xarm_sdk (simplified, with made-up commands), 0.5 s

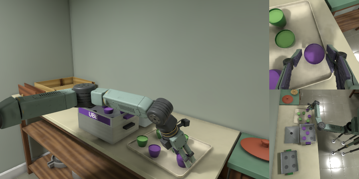R 813 -360 47, 51 -10 -86, -19 -98 0, 64. Base. Camera 265 -701 485, 63 73 -27, 76 -64 2
arm.set_servo_cartesian([813.1, -360.1, 47.3, 179.7, -31.1, -10.7])
arm.set_gripper_position(454)
base.move(0.0, 0.0, 0.0)

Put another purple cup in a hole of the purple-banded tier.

arm.set_servo_cartesian([812.4, -360.1, 47.1, 179.7, -31.0, -10.7])
arm.set_gripper_position(340)
base.move(0.1, -0.2, 0.0)
